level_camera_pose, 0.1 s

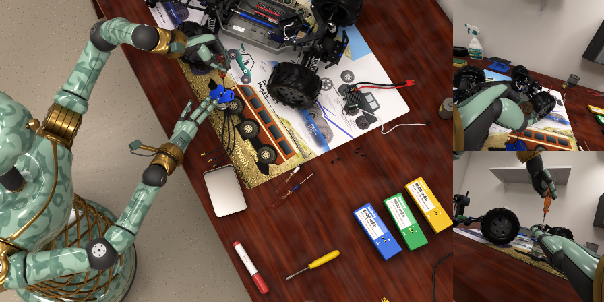R -127 1667 731, 2 68 73, 76 -49 44, 24, tips 46 87 63, 22 120 81, 4 128 87. L -29 1482 776, 63 55 -54, -56 -16 -81, 0, tips 13 -35 103, 15 -42 104, 6 -39 52. Camera 2443, -2 93 36, 100 2 0
R468917433502568573576451544024t500500500i500500500m500500500 L493870444563555446444484419000t500500500i500500500m500500500

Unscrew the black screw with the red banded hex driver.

R468917433501569573576452544024m497499498 L493871444554556437432485428000t502477488i503517491m500501501
